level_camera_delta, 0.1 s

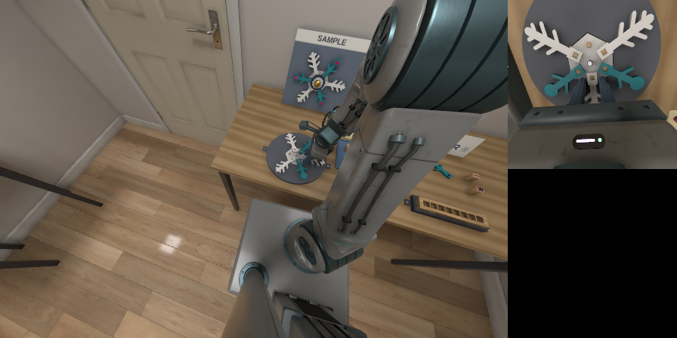R 211 582 350, -19 98 7, 34 0 94, 25. Base. Head 14 63. Camera 1407, 0 89 45, 100 0 0

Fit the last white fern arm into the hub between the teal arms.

R500490500
